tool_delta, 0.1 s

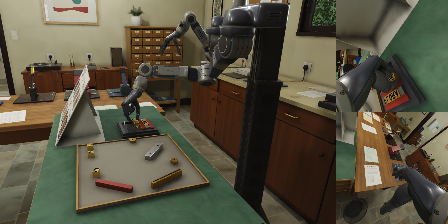R 20 135 1558, 0 100 0, -96 0 29, 96, tips 15 -12 123, 21 106 124, 4 106 125, -13 107 122, -28 104 102. L -157 407 1091, 27 94 -23, 93 -18 33, 9, tips 15 -29 124, 15 -63 126, 7 -45 63, -10 -43 56, -22 -42 51. Base. Camera 446, 1 32 95, 100 -2 0

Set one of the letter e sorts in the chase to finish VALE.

R500500500t500500500 L499500502500500500504t500503500i500498499m500500500r500500500l500500500 B500500500
